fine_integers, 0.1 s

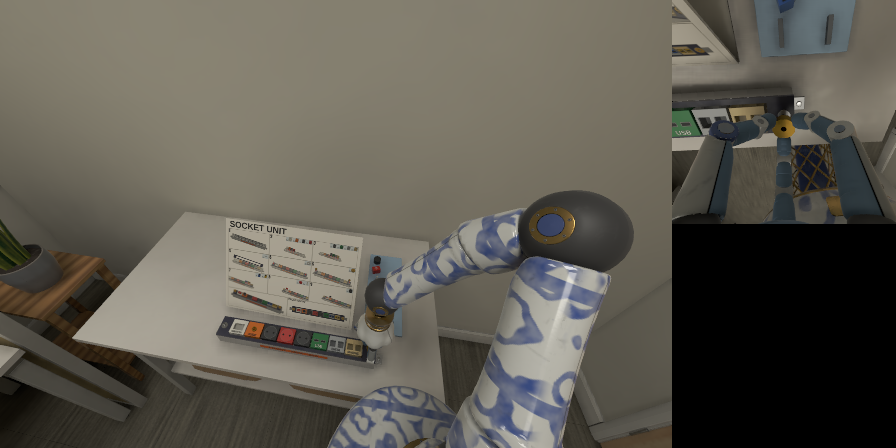R 332 119 80, 1 0 -100, -56 -83 0, 21, tips 0 -19 146, 16 9 146, -16 9 146. Base. Camera 22 165 812, 72 12 -69, 16 -99 0
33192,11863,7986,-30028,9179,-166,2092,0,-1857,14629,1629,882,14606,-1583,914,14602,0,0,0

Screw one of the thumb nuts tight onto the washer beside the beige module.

33191,11864,7467,-30026,9186,-182,549,0,-1030,14250,769,283,14154,-758,325,14137,0,2,-1
